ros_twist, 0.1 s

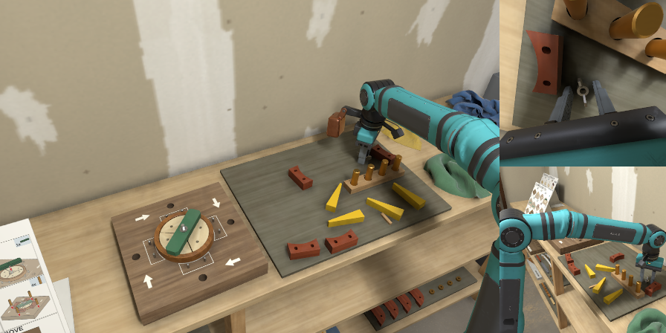R 710 74 886, 0 0 -100, -81 59 0, 35. Camera -212 538 1710, 74 -8 -67, -11 -99 -1

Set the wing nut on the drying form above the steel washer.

twist: {linear: {x: 0.009, y: 0.002, z: -0.005}, angular: {x: 0.00, y: 0.00, z: 0.00}}
gripper: {position: 0.000}
